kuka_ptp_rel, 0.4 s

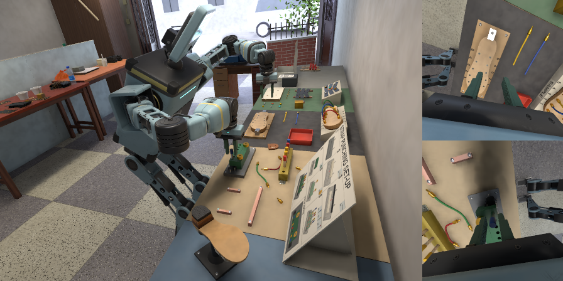R joints 122 41 -96 123 -90 84 -8, 412 -148 877, 0 1 -100, -100 0 0, 25. L joints -21 120 51 110 106 -80 -41, 474 348 953, 0 1 -100, 99 13 0, 43. Torso joints 370. Base. Camera 732 -1025 1443, -37 80 -47, 93 36 -12

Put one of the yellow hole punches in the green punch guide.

R: PTP_REL {A1 0.44, A2 0.03, A3 0.44, A4 0.06, A5 0.67, A6 0.43, A7 0.00}
